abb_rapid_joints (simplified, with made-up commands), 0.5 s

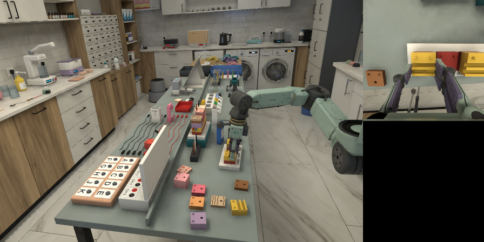R joints 58 103 -77 119 -76 90 37, 655 39 62, 9 5 -99, 44 -90 0, 49. Torso joints 617. Base. Camera 172 870 631, 63 -67 -39, -75 -66 -6
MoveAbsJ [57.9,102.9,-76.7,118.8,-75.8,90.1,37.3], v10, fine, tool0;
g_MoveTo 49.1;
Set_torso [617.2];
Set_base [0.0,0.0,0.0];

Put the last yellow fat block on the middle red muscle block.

MoveAbsJ [57.8,103.9,-75.2,118.1,-74.3,91.1,37.1], v30, fine, tool0;
g_MoveTo 64.1;
Set_base [0.1,-0.2,0.0];
